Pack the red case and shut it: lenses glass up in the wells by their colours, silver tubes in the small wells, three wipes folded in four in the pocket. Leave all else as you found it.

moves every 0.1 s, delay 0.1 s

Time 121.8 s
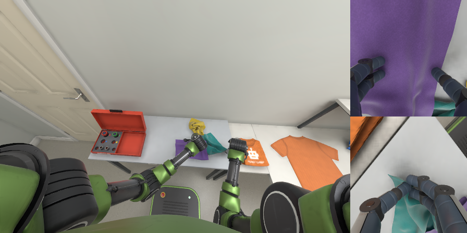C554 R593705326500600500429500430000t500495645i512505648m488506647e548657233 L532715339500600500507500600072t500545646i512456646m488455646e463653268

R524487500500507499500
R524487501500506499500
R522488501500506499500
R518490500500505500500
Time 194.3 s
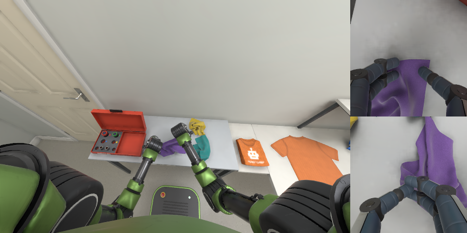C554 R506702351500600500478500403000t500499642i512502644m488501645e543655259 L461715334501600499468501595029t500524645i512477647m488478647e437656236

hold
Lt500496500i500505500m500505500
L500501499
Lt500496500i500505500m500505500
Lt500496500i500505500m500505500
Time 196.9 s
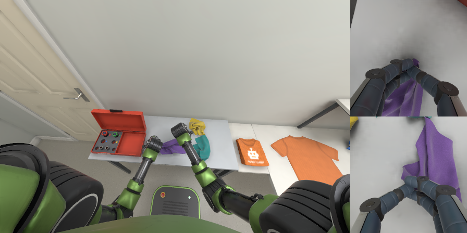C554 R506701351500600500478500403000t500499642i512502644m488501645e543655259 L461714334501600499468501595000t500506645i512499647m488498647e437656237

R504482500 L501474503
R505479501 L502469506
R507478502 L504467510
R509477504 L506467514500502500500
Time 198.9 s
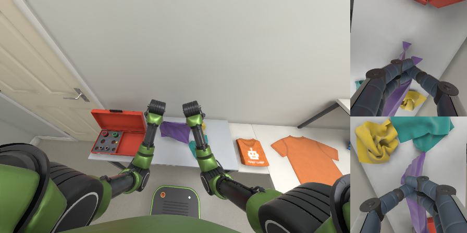C554 R524667357500600500478500402000t500499642i512502644m488501645e546653268 L475668359501600499479501598000t500506645i512499647m488498647e455655271

hold
hold
hold
hold
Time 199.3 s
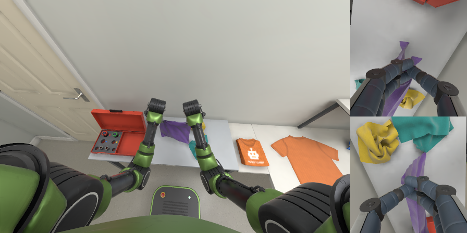C554 R524666357500600500478500402000t500499642i512502644m488501645e546653269 L475667360501600500479501598000t500506645i512499647m488498647e456655272

hold
hold
R501499498
hold
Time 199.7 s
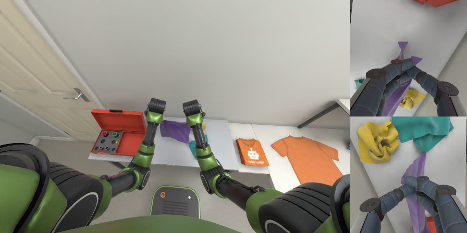C554 R524666357500600500478500402000t500499642i512502644m488501645e546653269 L475667360501600500479501598000t500506645i512499647m488498647e456655272

hold
hold
hold
hold
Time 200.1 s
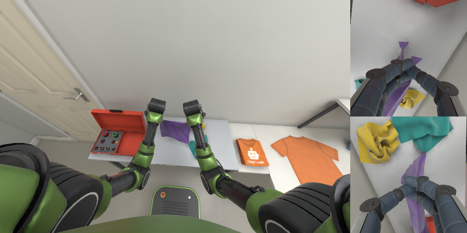C554 R524666357500600500478500402000t500499642i512502644m488501645e546653269 L475667360501600500479501598000t500506645i512499647m488498647e456655272

R501500505 L500499504
R501500511 L501499511
R502499520 L502499520
R502501525 L502500525
R502509521 L502508520
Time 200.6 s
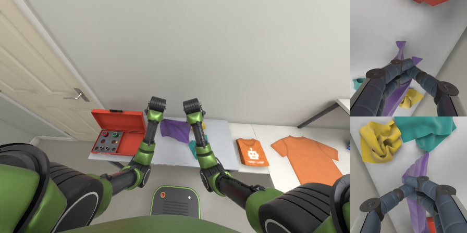C554 R525666362500600500478500402000t500499642i512502644m488501645e545651274 L475667365501600499479501598000t500506645i512499647m488498647e457653278

R501518510 L501517508
R500523492 L500523490
R499525477 L499524476
R499523467 L499523467
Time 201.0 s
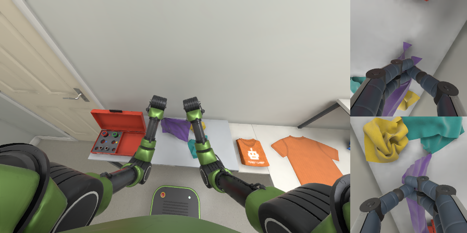C554 R525671365500600499478499402000t500499642i512502644m488501645e545651272 L476672368501600499479501598000t500506645i512499647m488498647e456653276

R498522465 L498521465
R498521464 L498521464
R498522465 L497521465
R498522465 L498521465
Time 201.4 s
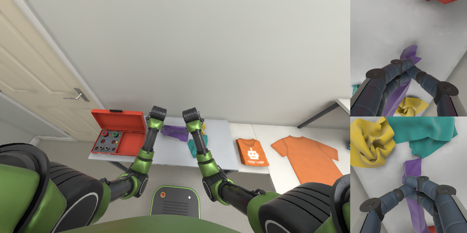C554 R520678358500600500478500403000t500499642i512502644m488501645e543654265 L471678361501600500479500598000t500506645i512499647m488498647e448655269

R497522464 L498521465
R498521464 L498521464
R498522464 L497522464
R498522465 L497522465
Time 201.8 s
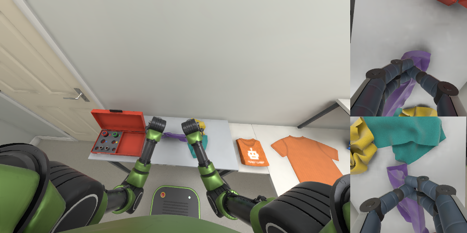C554 R524689340500600500478500402000t500499642i512502644m488501645e553659245 L474689343501600500479500598000t500506645i512499647m488498647e448659247

R498522465 L498522466
R498520469 L498520469
R499517473 L498517473
R499513480 L498513479
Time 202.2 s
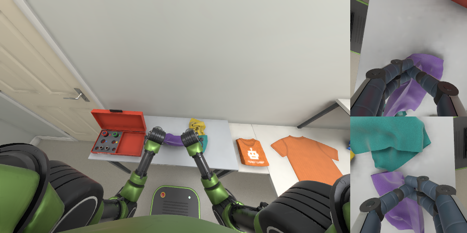C554 R519695333500600500478500403000t500499642i512502644m488501645e553657239 L469695336501600500479500598000t500506645i512499647m488498647e438657240

R499509485 L499509485
L500504492
R500502496
hold
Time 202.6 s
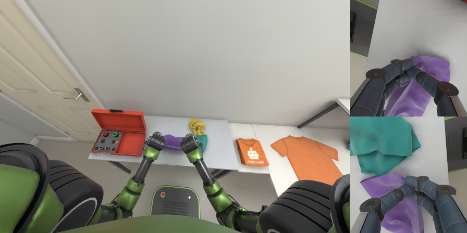C554 R518698328500600500478500403000t500499642i512502644m488501645e555657236 L469698331501600500479500598000t500506645i512499647m488498647e436656237

L500500499
hold
R500499498 L500500498
R499500495 L500500495
R499502490 L499502490
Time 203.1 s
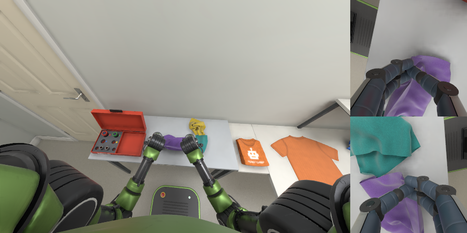C554 R518698328500600500478500403000t500499642i512502644m488501645e555657236 L469698331501600500479501598000t500506645i512499647m488498647e436656237

R499505484 L499504484
R499506478 L498506478
R498508474 L498508474
R498508471 L498509471
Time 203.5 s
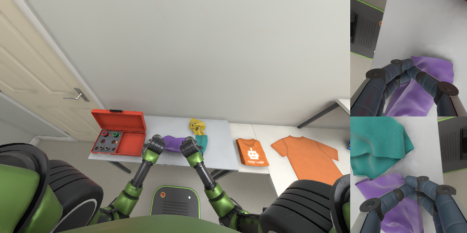C554 R518700322500600500478500403000t500499642i512502644m488501645e559656231 L468700325501600500479500598000t500506645i512499647m488498647e432655231

R498508470 L498508470
R498507469 L498507469
R498505469 L498506469
R498504469 L498504469
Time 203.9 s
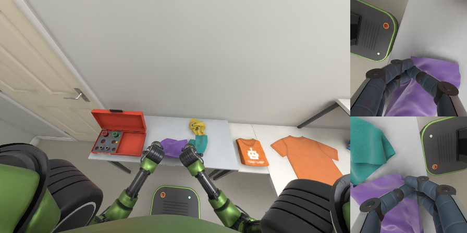C554 R517703312500600500478500403000t500499642i512502644m488501645e565655225 L468703315501600500479500598000t500506645i512499647m488498647e425651224

R498503471 L498503472
R498502475 L498502475499500500500
R499502481 L498501481
R500502487 L499501487
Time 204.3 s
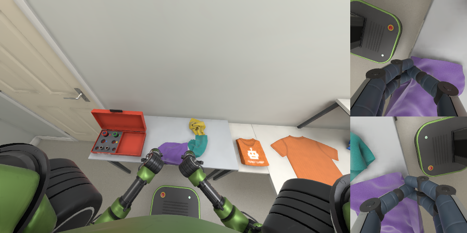C554 R516704302500600500478500403000t500499642i512502644m488501645e571653222 L467704305501600500479500598000t500506645i512499647m488498647e418648219

R500501493 L499501493
L500500497
hold
hold
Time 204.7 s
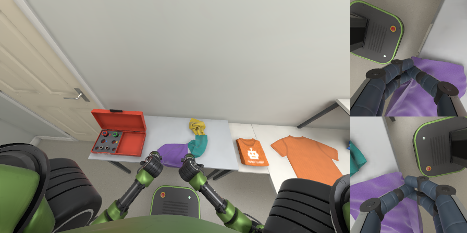C554 R516704300500600500478500403000t500499642i512502644m488501645e573653221 L467704303501600499479501598000t500506645i512499647m488498647e416648219

hold
R500497503 L500498502
R500494506 L500495506
R501489511 L500492511
R502487515 L500489514
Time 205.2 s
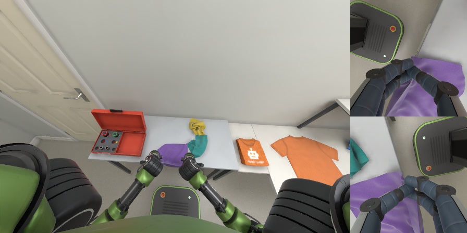C554 R516702302500600500478500403000t500499642i512502644m488501645e571653222 L467703305501600499479501598000t500506645i512499647m488498647e418648219

R502485519 L500488518
R502484522 L500487520
R502485524 L500489522
R502487526 L500491523
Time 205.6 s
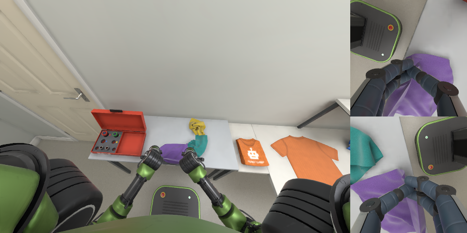C554 R517697309500600500478500403000t500499642i512502644m488501645e565655225 L467698312501600499479501598000t500506645i512499647m488498647e424651222

R502491526 L500493524
R503494527 L501495525
R503498528 L501498525501500500500
R502501528 L501501525
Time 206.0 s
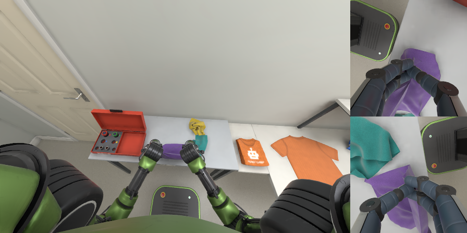C554 R518695318500600500478500403000t500499642i512502644m488501645e561656229 L467697319501600499479501598000t500506645i512499647m488498647e429653227

R502505527 L500505524
R502509525 L500509523
R502513524 L500512520
R502516522 L501514519
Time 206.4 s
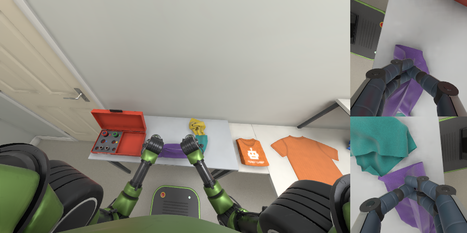C554 R518697327500600499478499403000t500499642i512502644m488501645e556657235 L467699328501600499479501598000t500506645i512499647m488498647e434655233

R502518521 L501516518
R502519519 L501518516
R501521518 L501519515
R501521516 L501519513
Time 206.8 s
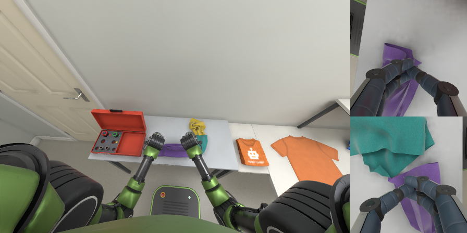C554 R519705336500600499478499403000t500499642i512502644m488501645e552657242 L467706335501600499479501598000t500506645i512499647m488498647e437656239

R501521512 L501518511
R501519508 L500517508
R501515505 L500514505
R501510503 L500509503
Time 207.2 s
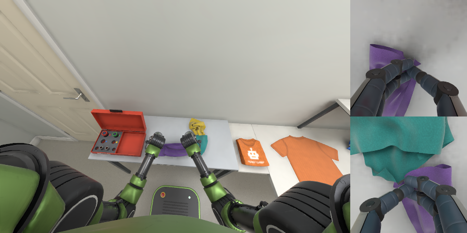C554 R519712340500600500478500403000t500499642i512502644m488501645e551657244 L467712339501600499479501598000t500506645i512499647m488498647e439657242

R501505501 L500504501
R500502500
hold
hold
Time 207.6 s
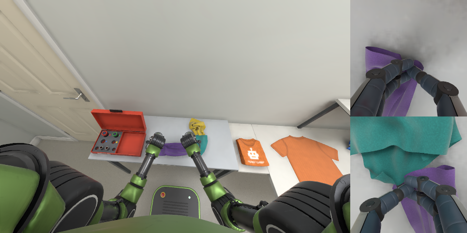C554 R519713340500600500478500403000t500499642i512502644m488501645e551657245 L467714340501600500479501598000t500506645i512499647m488498647e439657242

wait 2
Rt500514492i500489494m500487493 Lt500487493i500510494m500510494
Rt500499498i500502499m500502498 Lt500500497i500497498m500497498
Rt500482503i500517502m500517501 Lt500514500i500482500m500485500
Rt500477503i500519502m500518501 Lt500519501i500477500m500484500
Rt500479504i500518503m500519503 Lt500518502m500481501
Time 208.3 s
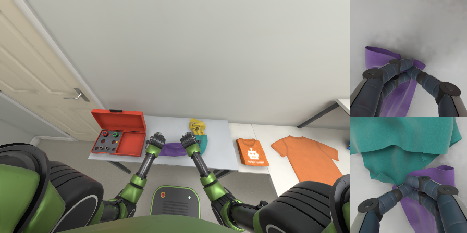C554 R519713340500600500478500403002t500490643i512510645m488509645e551657245 L467714339501600500479501598005t500513644i512490646m488490646e439657242

Ri500510501m500512501 Lt500509500
Lt500503500i500496500m500493500
Rm500503500
hold
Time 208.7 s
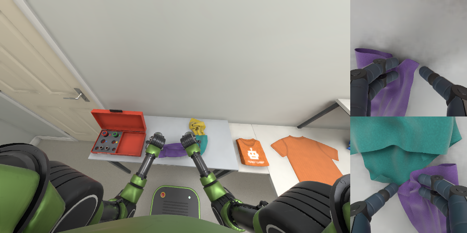C554 R519713340500600500478500403032t500475646i512524647m488523646e551657245 L467714339501600500479501598032t500525645i512476646m488476647e439657242

hold
R500488499t500492500i500509500m500508500 L500489499t500508500i500491500m500491500
R501475499t500483500i500517500m500517500 L500478499t500517500i500483500m500483500
R508462499500501500500t500485500m500515500 L496465499t500515500m500485500
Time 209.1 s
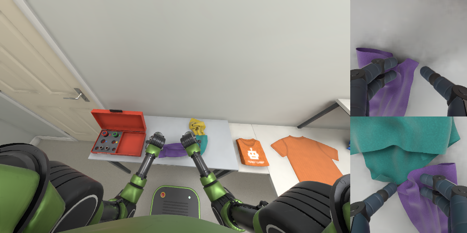C554 R519710340500600500478500403047t500467646i512531647m488531647e551657244 L467710339501600500479501598047t500533646i512468647m488468647e439657242

R516456498500502500500 L492458500
R527457497500504500500 L483456500
R535461497500506500500 L478459500
R534470497500506500500 L477467500
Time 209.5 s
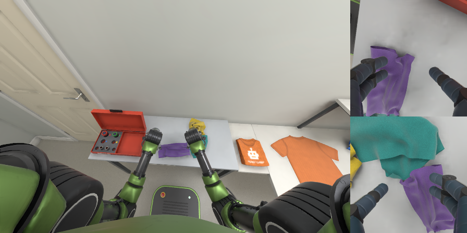C554 R528695340500600500473500404065t500458646i512541647m488540647e552657243 L462696340501600500479500598065t500542646i512459647m488459646e439657242

R527478497500505499500 L481476500
R516487498 L488486500
hold
L499498499
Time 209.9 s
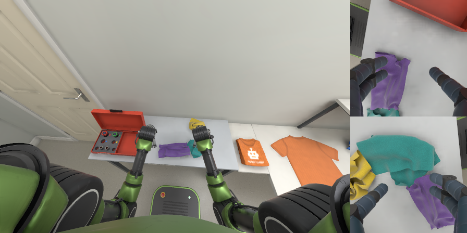C554 R535689340500600500469500405065t500458646i512541646m488540647e552657243 L457689340501600500479501598065t500542646i512459646m488459646e440657242

hold
hold
R494505496500498500500t500505500i500495500m500495500
R487510493500496500500
R478517489500493500500t500505500i500495500m500495500
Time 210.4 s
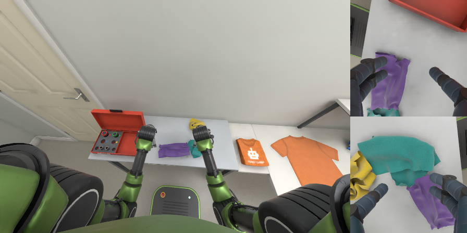C554 R534690339501600500470500404061t500460646i512539647m488539647e552657242 L457689340501600500479501598065t500542646i512459646m488459646e440657242

R473521487500491501500t500505500i500495500m500495500
R471524486500490501500t500505500i500495500m500495500
R472526487500490501500t500505500i500495500m500495500
R476530489500492500500t500505500i500495500m500495500
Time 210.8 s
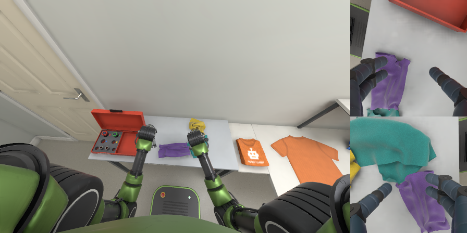C554 R526697335500600500479500402051t500465646i512534647m488533647e553657239 L457689340501600500479501598065t500542646i512459646m488459646e440657242

R482532492500494500500t500505500i500495500m500495500
R488529495500495500500t500506500i500495500m500495500
R493523497t500506500i500495500m500495500
R497514498t500506500i500495500m500495500
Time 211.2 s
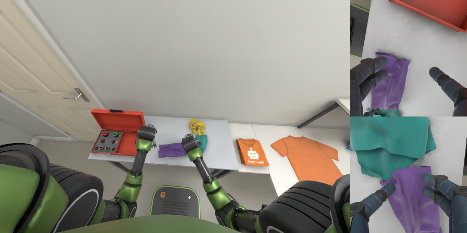C554 R518709332501600499489500401038t500473646i512527647m488527647e554657238 L457689340501600500479501598065t500542646i512459646m488459646e440657242

Rt500506500i500495500m500495500
Rt500506500i500495500m500495500
Rt500506500i500495500m500495500
Rt500506500i500495500m500495500
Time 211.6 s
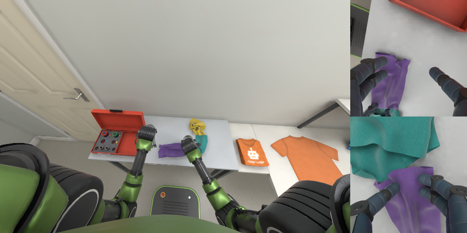C554 R518711332500600500489500401024t500480646i512522647m488521647e554657238 L457689340501600500479501598065t500542646i512459646m488459646e440657242

Rt500506500i500495500m500495500
Rt500506500i500495500m500495500
Ri500495500m500495500
Ri500495500m500495500
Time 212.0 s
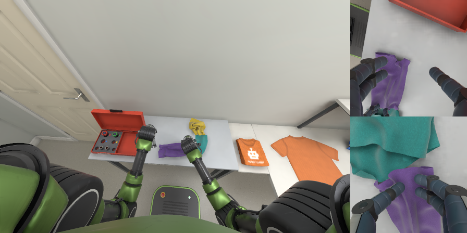C554 R518711332500600500489500401011t500487646i512516647m488516647e554657238 L457689340501600500479501598065t500542646i512459646m488459646e440657242

R500500500i500495500m500495500
R500501500t500506498i500496499m500496499
R500502500t500501500i500499500m500499500
R500503499t500499500i500499500m500499500
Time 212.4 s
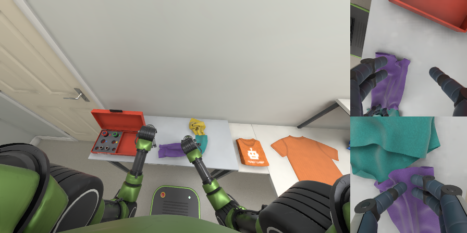C554 R518711332500600500489500401004t500490645i512511647m488511647e554657238 L457689340501600500479501598065t500542646i512459646m488459646e440657242

R500504499
R500505499
R500505499
R500505499
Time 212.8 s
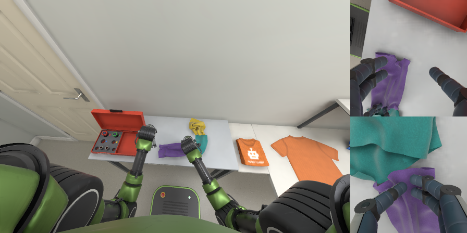C554 R518713332501600500489500401004t500489645i512510646m488510647e554657238 L457689340501600500479501598065t500542646i512459646m488459646e440657242

R500505499
R500506499
R500506499
R500505499
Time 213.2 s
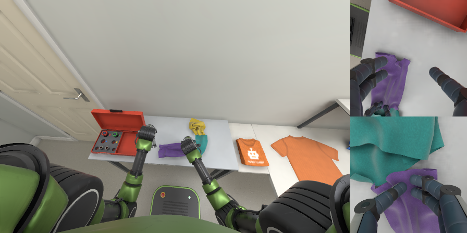C554 R518715332500600500489500401004t500489645i512510646m488510647e554657238 L457689340501600500479501598065t500542646i512459646m488459646e440657242

R500499499
hold
hold
hold
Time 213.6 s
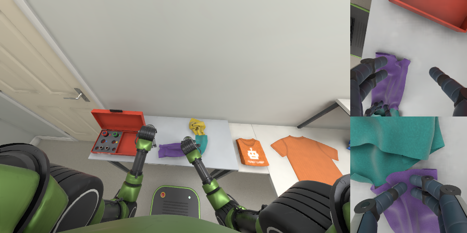C554 R518715333500600500489500401004t500489645i512510646m488510646e554657238 L457689340501600500479501598065t500542646i512459646m488459646e440657243

hold
hold
hold
R501500501t500493500i500507500m500507500
R501500505t500484500i500516500m500516500
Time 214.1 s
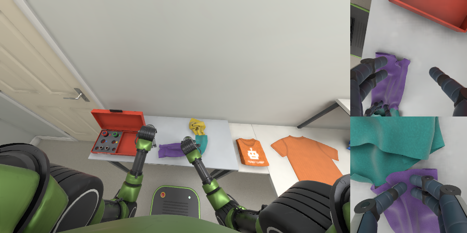C554 R518715333500600500489500401006t500488645i512511646m488511646e554657238 L457689340501600500479501598065t500542646i512459646m488459646e440657242

R501501510t500474500i500523500m500523500
R501501513t500466498i500527500m500525500
R502501513t500470498i500523500m500519500
R502501513t500477497i500519499m500513500
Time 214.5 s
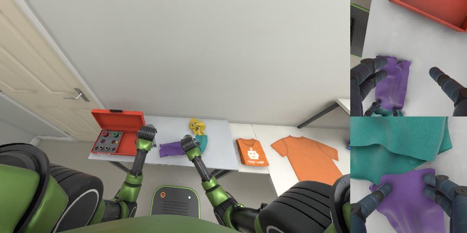C554 R518715337500600500489500401060t500458644i512534646m488535647e552657241 L457689340501600500479501598065t500542646i512459646m488459646e440657243

R502500511i500516499m500509500
R501500507t500492499i500503500m500507500
Rt500505502i500494501m500497500
Rt500522502i500484500m500486499
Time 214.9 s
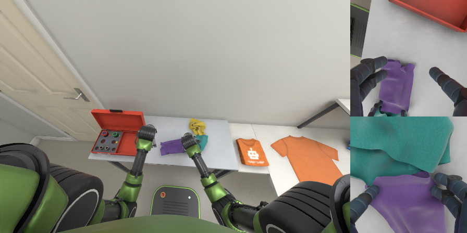C554 R518715340500600500489500401080t500446643i512545646m488542646e551657244 L457689340501600500479501598065t500542646i512459646m488459646e440657242

Rt500533498i500478498m500477497
Rt500531496i500479497m500479496
Rt500521496i500484497m500484497
Rt500508499i500491499m500491499
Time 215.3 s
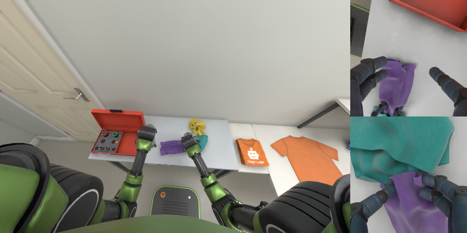C554 R518716340500600500489500401022t500480641i512522644m488518643e551657244 L457689340501600500479501598065t500542646i512459646m488459646e440657242

Rt500500502i500496501m500496501
Rt500496503i500500502m500499502
Rm500500502
Rt500497502
Ri500500501m500500501
Rt500498501m500501501
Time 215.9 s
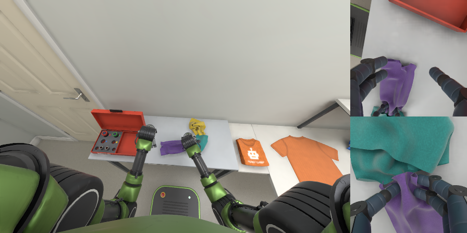C554 R518715340500600500489500401022t500478644i512520646m488515646e551657244 L457689340501600500479501598065t500542646i512459646m488459646e440657242

Ri500500501
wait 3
Rt500498501
R500499499
R500494499
R500490499
R500491500
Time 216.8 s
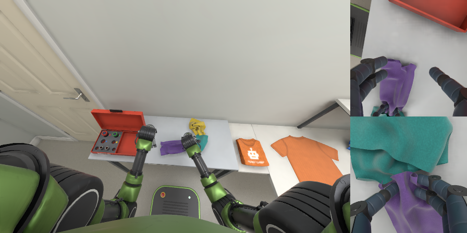C554 R518714340500600500489500401024t500477645i512520646m488515646e551657244 L457689340501600500479501598065t500542646i512459646m488459646e440657242

hold
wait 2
R500499499
Rt500497500i500504500m500505501
Rt500492500i500510500m500513501
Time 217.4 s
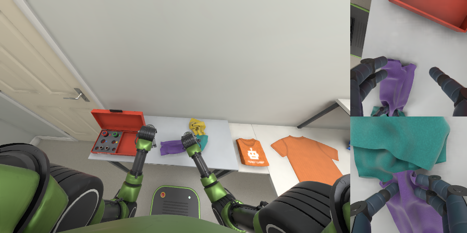C554 R518713340500600500489500401024t500477645i512520646m488515646e551657244 L457689340501600500479501598065t500542646i512459646m488459646e440657242

Rt500489500i500514500m500518500
Rt500491500
hold
hold
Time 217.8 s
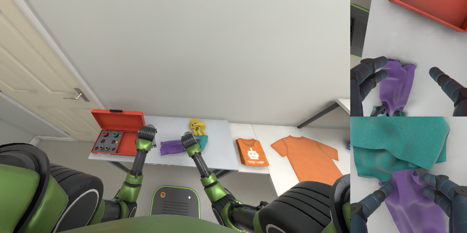C554 R518713340500600500489500401049t500466645i512533647m488532646e551657244 L457689340501600500479501598065t500542646i512459646m488459646e440657242

hold
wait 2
R500490499
R501481499
R505471499
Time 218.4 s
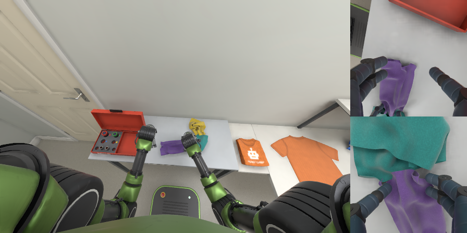C554 R518711340500600500489500401052t500465645i512534647m488534646e551657244 L457689340501600500479501598065t500542646i512459646m488459646e440657242

R512467499
R520467499500501500500
R526470499500502500500
R526477498500503500500
